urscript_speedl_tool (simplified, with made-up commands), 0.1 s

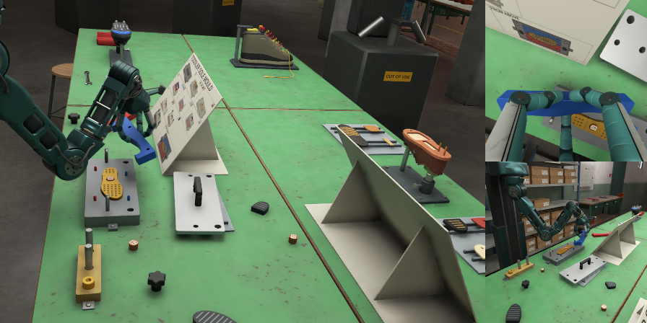R -244 610 1363, 13 97 19, 10 18 -98, 28, tips 0 -14 146, 13 7 147, -33 19 154. Base. Camera 746, 5 44 90, 99 -11 0

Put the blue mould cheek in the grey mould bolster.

speedl(in_tool([-0.004, 0.238, 0.013, -0.33, -0.19, 0.60]), a=5)
rq_move(232)
set_thumb([0.000, 0.000, 0.000])
set_index([0.000, 0.000, 0.000])
set_middle([0.000, 0.000, 0.000])
set_base([0.000, 0.000, 0.00])
